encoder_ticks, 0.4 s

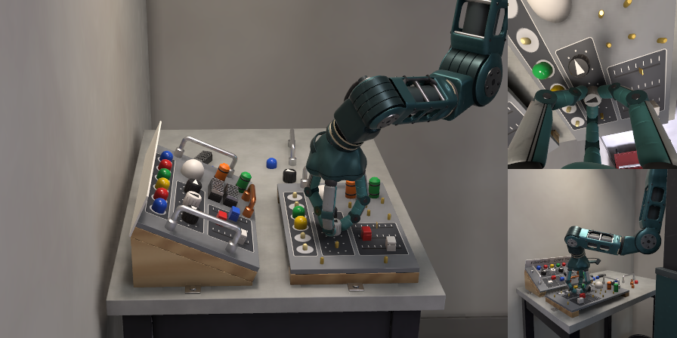R joints -68 1 100 -41 -100 -95, 262 252 905, 1 0 -100, -91 42 -1, 17, tips 0 -16 151, 15 9 150, -15 9 151. Torso joints 824. Base. Camera -84 1463 1546, 34 -85 -40, -93 -38 1
1280,2062,3183,1580,914,966,17,0,-16,151,15,9,150,-15,9,151,824,0,0,2048

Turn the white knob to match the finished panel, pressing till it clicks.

1280,2061,3199,1583,902,950,42,0,22,122,-29,-17,104,29,-17,104,824,0,0,2048
